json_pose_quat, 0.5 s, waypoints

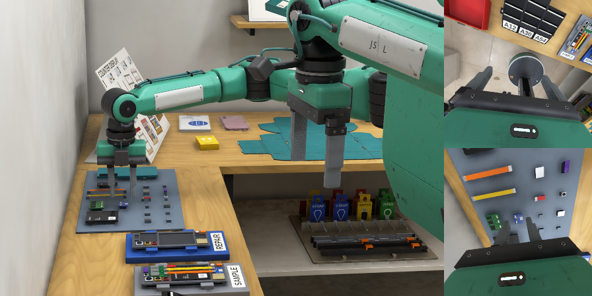R 613 -527 48, 0 -1 -100, -99 16 0, 36. L 449 202 333, 0 0 -100, 0 -100 0, 110. Camera 845 1102 649, -27 -92 -29, -96 28 1
{"right": {"position": [0.613, -0.527, 0.048], "rotation": [0.003, 0.647, -0.763, 0.002], "gripper": 0.036}, "left": {"position": [0.449, 0.202, 0.333], "rotation": [0.001, -1.000, 0.000, 0.001], "gripper": 0.110}}

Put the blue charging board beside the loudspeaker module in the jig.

{"right": {"position": [0.612, -0.527, 0.026], "rotation": [-0.001, 0.647, -0.762, 0.000]}, "left": {"rotation": [0.000, -1.000, 0.000, 0.001]}}
